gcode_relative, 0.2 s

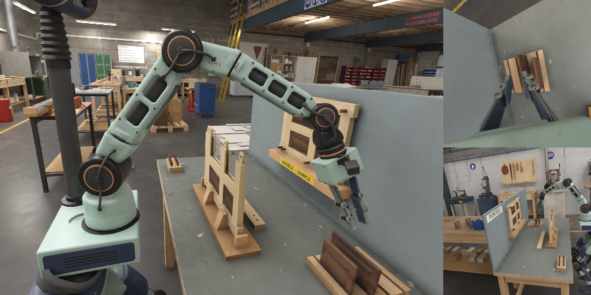R 631 -252 215, 36 -26 -89, -93 -4 -37, 25. Base. Camera 117 -673 564, 31 90 -30, 95 -31 4

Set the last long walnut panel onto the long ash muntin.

G91 G1 X15.8 Y0.0 Z-16.3 A4.1 B9.7 C0.5 S25.1
